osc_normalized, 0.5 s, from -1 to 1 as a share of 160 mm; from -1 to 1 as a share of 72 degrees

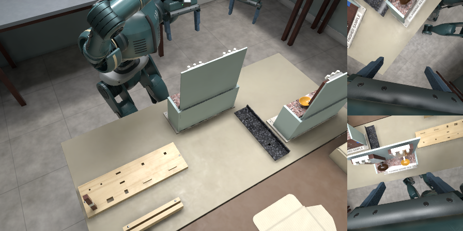R 313 -9 461, 22 -10 -97, -42 -91 0, 110. L 398 342 380, 0 -1 -100, -100 0 0, 110. Base. Camera 764 -686 1039, -35 48 -81, 81 59 0

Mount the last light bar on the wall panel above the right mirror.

done
